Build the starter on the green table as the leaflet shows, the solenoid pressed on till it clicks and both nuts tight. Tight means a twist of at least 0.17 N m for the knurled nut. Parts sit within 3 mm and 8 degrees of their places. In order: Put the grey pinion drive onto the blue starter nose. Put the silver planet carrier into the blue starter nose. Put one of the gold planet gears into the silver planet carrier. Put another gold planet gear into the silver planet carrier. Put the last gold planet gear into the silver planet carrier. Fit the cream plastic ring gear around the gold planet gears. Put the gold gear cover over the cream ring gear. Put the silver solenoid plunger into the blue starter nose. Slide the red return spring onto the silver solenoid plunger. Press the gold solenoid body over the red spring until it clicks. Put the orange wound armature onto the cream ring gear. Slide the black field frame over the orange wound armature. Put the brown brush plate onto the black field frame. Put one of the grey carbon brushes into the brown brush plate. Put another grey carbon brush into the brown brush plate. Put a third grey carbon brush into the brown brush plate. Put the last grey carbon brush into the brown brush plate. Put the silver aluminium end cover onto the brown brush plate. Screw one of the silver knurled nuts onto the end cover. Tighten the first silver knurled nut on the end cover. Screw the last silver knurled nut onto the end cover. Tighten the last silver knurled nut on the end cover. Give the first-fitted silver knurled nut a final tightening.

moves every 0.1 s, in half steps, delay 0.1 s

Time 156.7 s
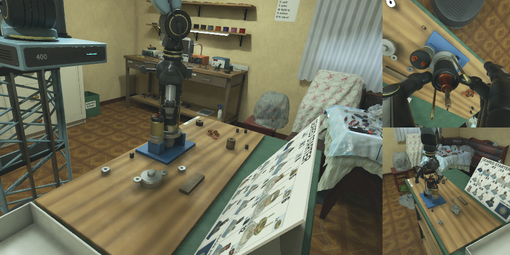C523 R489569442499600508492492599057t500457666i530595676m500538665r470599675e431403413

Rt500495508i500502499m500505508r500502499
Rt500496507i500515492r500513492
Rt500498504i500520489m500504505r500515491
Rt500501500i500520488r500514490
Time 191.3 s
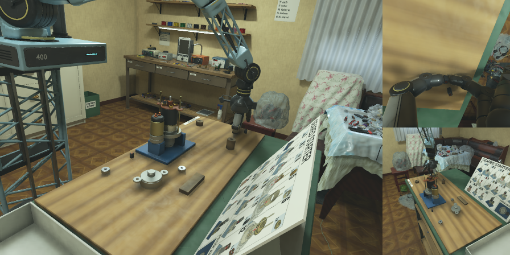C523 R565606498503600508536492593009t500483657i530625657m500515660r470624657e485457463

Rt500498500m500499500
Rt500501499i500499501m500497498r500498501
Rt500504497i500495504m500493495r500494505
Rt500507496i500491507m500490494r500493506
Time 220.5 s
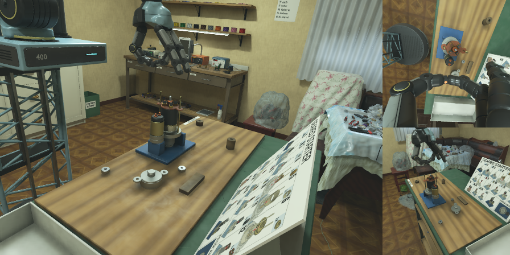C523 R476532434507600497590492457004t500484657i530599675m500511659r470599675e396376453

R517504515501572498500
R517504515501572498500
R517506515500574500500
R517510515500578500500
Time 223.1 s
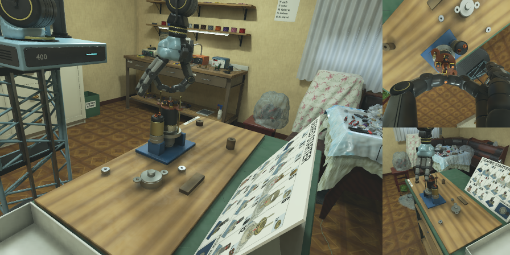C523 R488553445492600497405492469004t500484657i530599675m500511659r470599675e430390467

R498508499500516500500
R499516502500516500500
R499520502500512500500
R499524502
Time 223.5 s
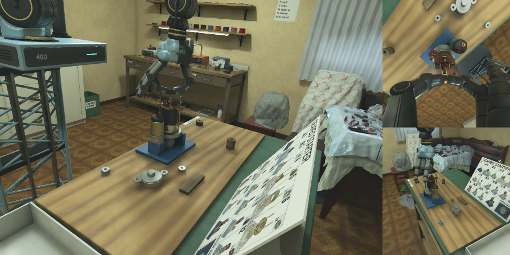C523 R488556445492600498403492478004t500484657i530599675m500511659r470599675e431391468

R500524500
R500520500
R500514500
hold
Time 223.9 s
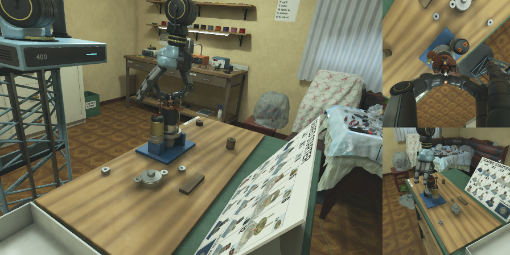C523 R488560445492600498402491480004t500484657i530599675m500511659r470599675e435393468

R500502500501502498500
hold
hold
hold
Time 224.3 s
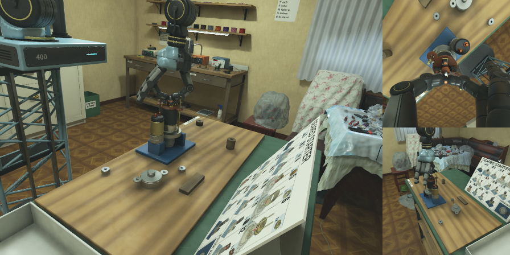C523 R488560445492600499402492480004t500484657i530599675m500511659r470599675e436393467

R499500502500494500500
R499502502500488500500
R500502500500486500500
R500504500500488500500
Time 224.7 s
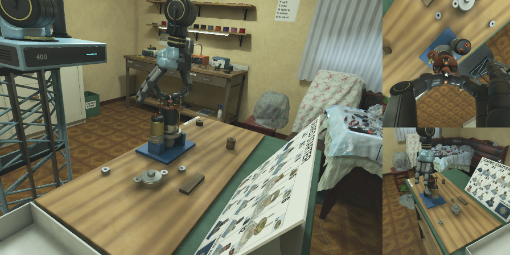C523 R488561445492600498404492475004t500484657i530599675m500511659r470599675e436393467

R500508500
R499512502
R500510500
R500506500
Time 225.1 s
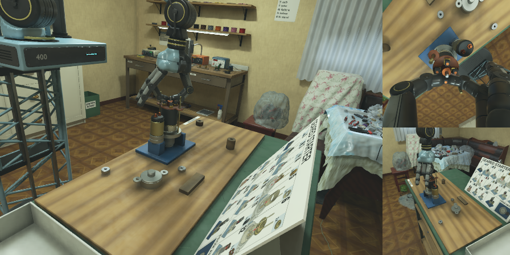C523 R488563445492600498405492471004t500484657i530599675m500511659r470599675e437394467

R498504499
hold
hold
Rt500503499m500495498
Rt500501500m500499500
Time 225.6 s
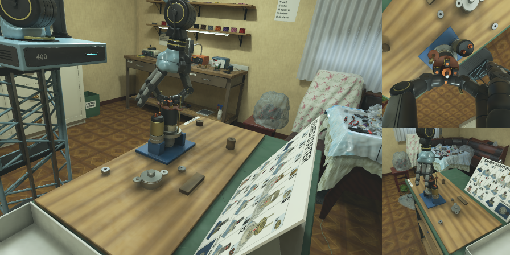C523 R488563445493600498405492471004t500484656i530599675m500511659r470599675e437394467

Rt500499500m500501500
hold
R500504500t500498500
Rm500500499
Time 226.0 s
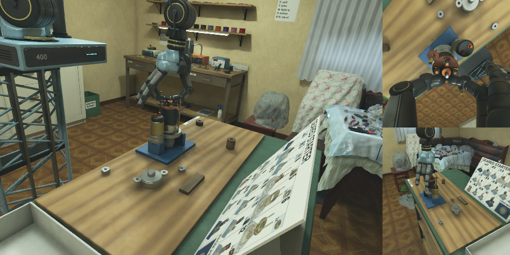C523 R488563445493600498405492471006t500484656i530599675m500513660r470599675e437394467

Rt500494501m500504499
Rt500493501
Rm500504500
Rt500497501m500501500
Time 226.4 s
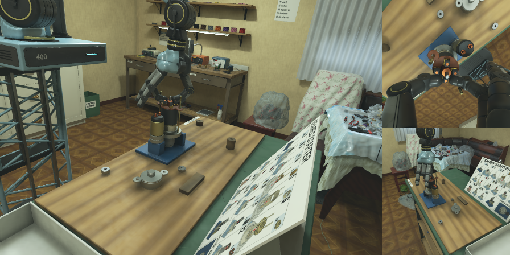C523 R488563445492600498405492471014t500479656i530599675m500516659r470599675e437395467

Rt500501500
Rt500502500
hold
Rt500502500
R500490500t500501500e491494495
R500474500e479486497
R498450499e461474502
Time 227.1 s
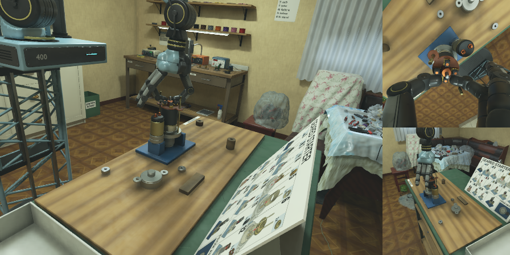C523 R488563445492600498405492471014t500480656i530599675m500517659r470599675e437394466

R498426499i500505497m500501500r500505497e443466505
R500422500t500500501i500513492m500502501r500513492e440466503
R500434500t500499501i500518488r500514491e450472502
R501458498499500502500i500517488r500514490e469484500
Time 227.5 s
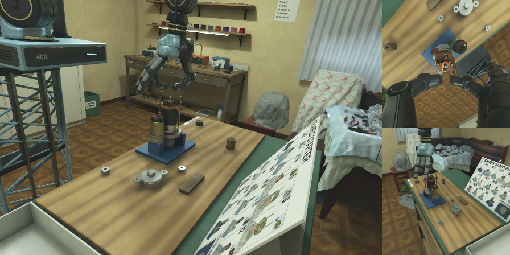C523 R488550445493600498405493471015t500480656i530604672m500518659r470604672e427388467

Rt500499501i500513490r500513490
R500496500i500508493r500511492
Ri500505496r500507494
Ri500503497r500503497
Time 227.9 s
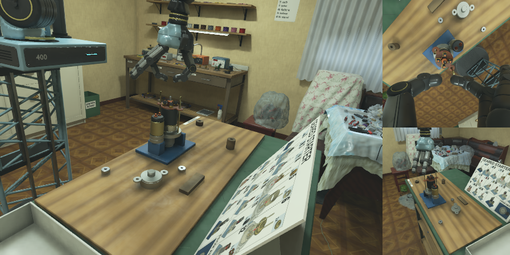C523 R488544445492600498405492471017t500479657i530621660m500519660r470621660e423386467

Rt500497503m500503503r500501499
Rt500483515m500518514
Rt500459522i500504496m500544521
Rt500442516i500505496m500558515r500504496
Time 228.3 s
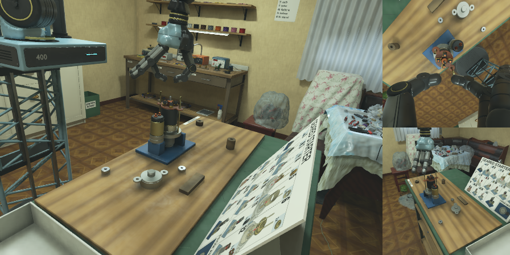C523 R488544445492600498405492471025t500475662i530620661m500523665r470621660e423386467

Rt500448506m500552504
Rt500464497i500504496
Rt500481496m500514497r500504496
Rt500491497i500501499
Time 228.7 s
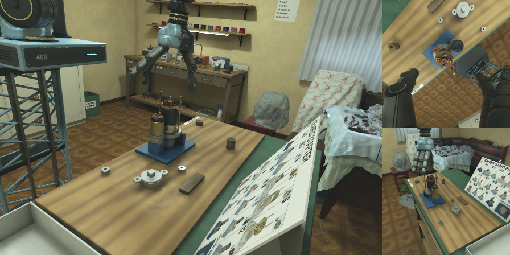C523 R488544445492600498405492471146t500416679i530624658m500585679r470622660e423386467

hold
R500490493t500502500m500497500r500503497
R498474480t500506500m500493500
R495470450501488498500t500509500m500490500
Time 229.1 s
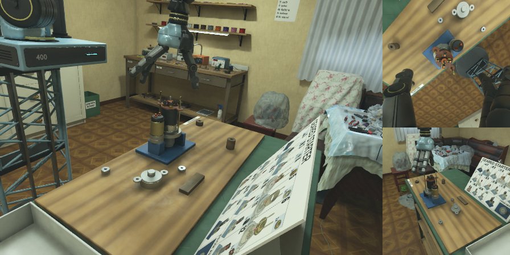C523 R488544445492600498405492471152t500409676i530625656m500589678r470622660e422386467

R493486411501468498500t500510499m500490499
R492510390501450498500t500509499m500490499
R492528390501440498500t500508499m500490499
R490538401499436497500t500507500m500490500
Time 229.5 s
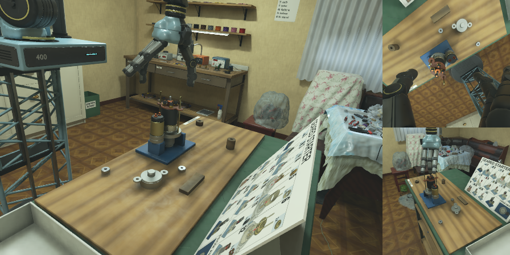C523 R487541429494600497412493453132t500420676i530625656m500576678r470621661e420385460

R492546409499436497500t500507500m500489500
R493554414501436498500t500507500m500489501
R494562417501438498500t500507499m500488500
R495572420502438497500t500508499m500488500
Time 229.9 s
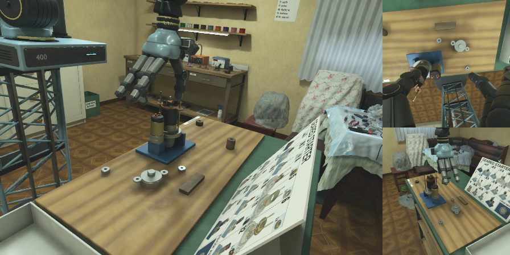C523 R485550410497600496443495418111t500429676i530625656m500563678r470621661e426389446

R494582424502436497500t500508500m500488500
R493600430503438499500t500509500m500495500
R495614439503440499500t500509500m500495500e544572389
R496610456501450498500t500510500m500496500e540572403
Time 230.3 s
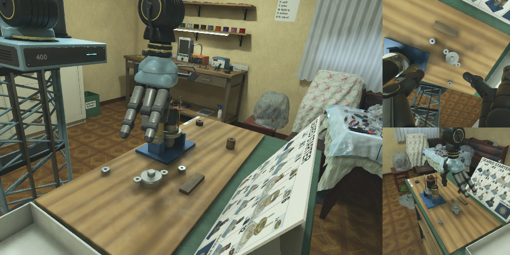C523 R484567394499600498484498401090t500437676i530625656m500550678r470621661e434399427

R498596473501464498500t500510500m500496500
R499568490501478498500t500509500
R501544498499488497500t500501500i500499501m500495500
R501524498t500501500m500499500
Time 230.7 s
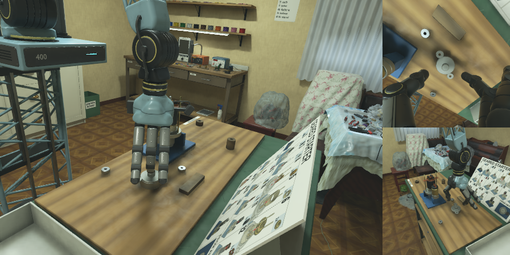C523 R484586388499600500512500401075t500448676i530625656m500546678r470621661e441412411

R499514502500498500500t500502500
R500506500500500500500t500503500m500497500
Rt500507500i500496503m500491499r500501499
R500500500t500502500i500500499m500501500r500504496
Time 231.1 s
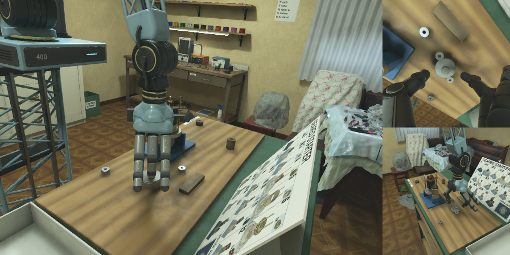C523 R484590388500600499515499401072t500449676i530624657m500544678r470621661e443414410

Rt500502500
Rr500503497
Ri500502499r500503497
Ri500500501r500503497
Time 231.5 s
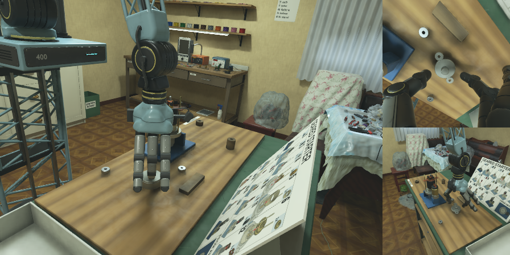C523 R484590388500600499515499401069t500452676i530624657m500544678r470620661e443414410

Ri500500501r500503497
R500498500r500506494
R500480500500494500500
R500458500500488500500
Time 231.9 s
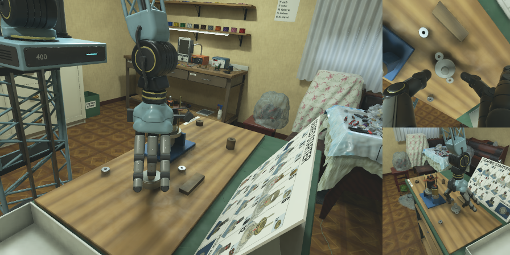C523 R484590388500600499515499401069t500452676i530625657m500545678r470618663e443414410

R500454500500466500500
R499470502500444500500i500501499
R500512500500444500500
R500552500500460500500
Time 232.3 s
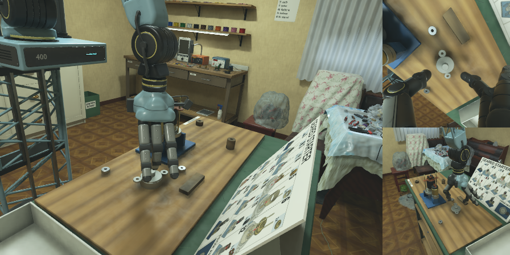C523 R484582388501600499537499407069t500452676i530624658m500545678r470619662e437409410

R501572503502478501500
R502568501500490500500
R500550500
R500536500
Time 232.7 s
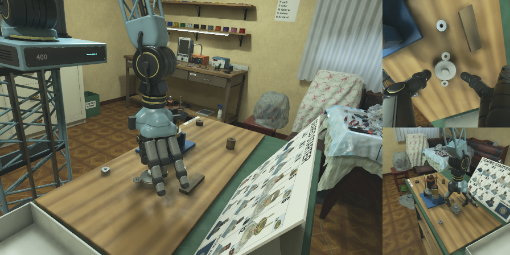C523 R484594388500600500555500416069t500452676i530623658m500545678r470619662e443418404

R500522500500500500500
R498512499
hold
R500502500
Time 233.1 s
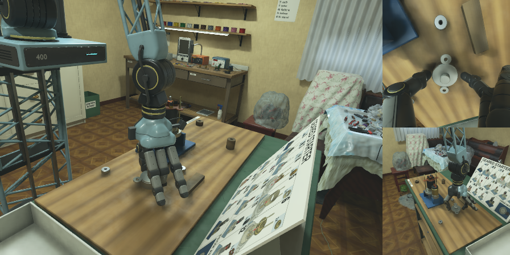C523 R484600388500600500555499417069t500452676i530623658m500545678r470619662e446422403

hold
hold
Rt500501500m500499500
Rt500505500m500495500
hold
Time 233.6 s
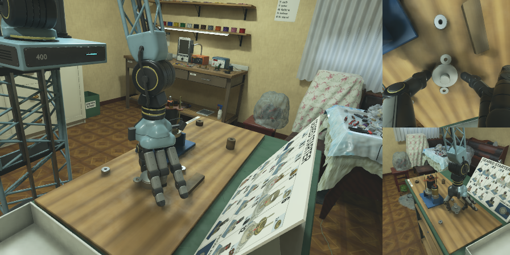C523 R484600388500600499555499416069t500452676i530623658m500545678r470619662e446422403

Rt500505500m500495500
Rt500505500m500495500
Rt500505500m500495500
Rt500502500m500497500
Rt500507499i500499501m500488498r500503497
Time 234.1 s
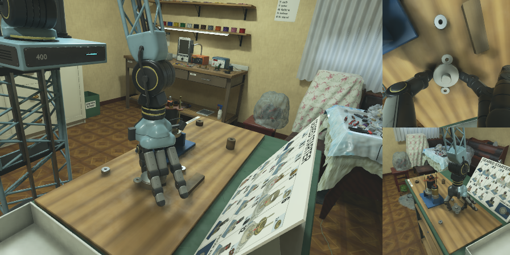C523 R484600388500600499555499416058t500458676i530623658m500539678r470619662e446422403

Rt500513497i500495504m500480495r500499500
Rt500515497i500491507m500477494r500496503
Rt500517496i500491507m500476494r500495504
Ri500492506r500496503
Ri500492505
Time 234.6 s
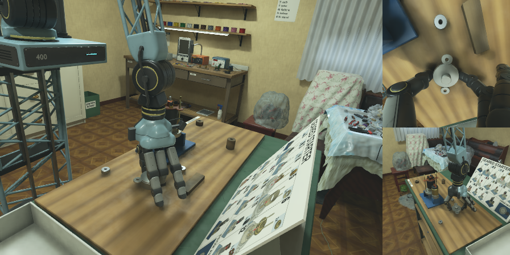C523 R484600388500600499555499416056t500459676i530615665m500538678r470611668e446422403

Ri500492505r500498501
Ri500492505
R499498502i500492505r500498501
R499484502500496500500i500493504r500496502
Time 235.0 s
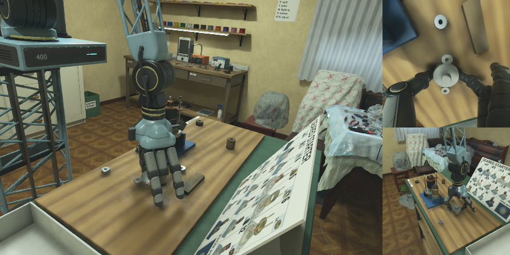C523 R484600388500600499555499416056t500459676i530605671m500538678r470608670e446422403

R499464502500490500500r500495503
R501436514500472500500r500495503
R503414530500452500500i500498501r500495503
R506396552500436500500e431428522
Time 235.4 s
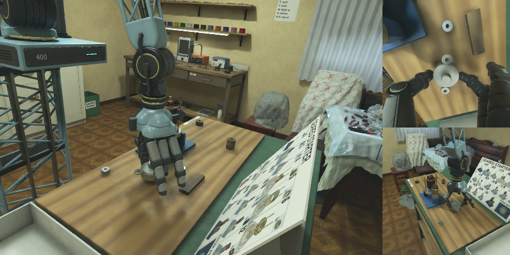C523 R484591390501600499566499425056t500459676i530600675m500538678r470603673e442417404

R506388567499426502500e425426525
R509386578499420502500e422430528
R511388583501418503500e424438529
R509392590501418503500e427446528
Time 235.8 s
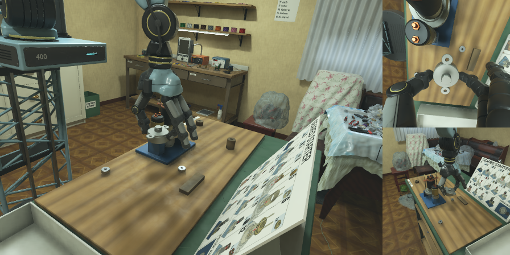C523 R486569404501600499595498469056t500459676i530598675m500538678r470601674e427402410

R510396592502416501500e432452527
R510406595502414501500
R512416593503412502500
R513434592502412504500
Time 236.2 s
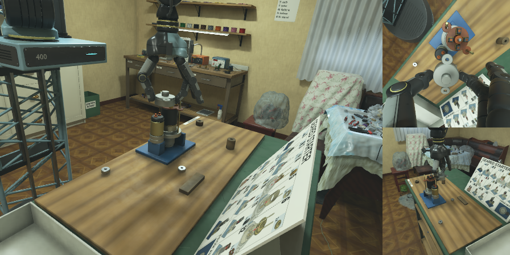C523 R488548422502600499596499528056t500459676i530598675m500538678r470600674e413391418

R511454586501414503500
R509484571502424501500
R507512551502438501500
R504528528502458501500e525524471
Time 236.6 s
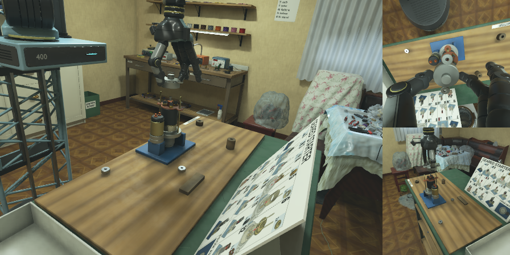C523 R490541438501600500565500576056t500459676i530598675m500538678r470600674e410389420

R503528514502474501500
R500520504502488501500
R499512502500494500500
R499508502
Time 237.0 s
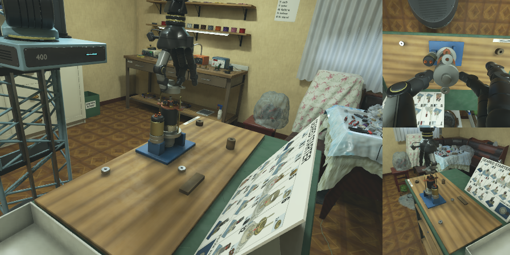C523 R490546441500600501551500586056t500459676i530598675m500538678r470600674e414393415

R500502500
hold
hold
hold
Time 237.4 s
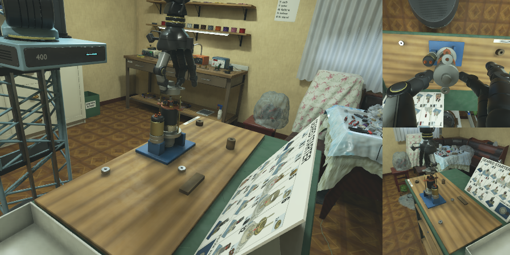C523 R490546441500600500551500586056t500459676i530598675m500538678r470600674e415393415

R497518501503498499500
R496536500504498500500
R497544498
R501536498
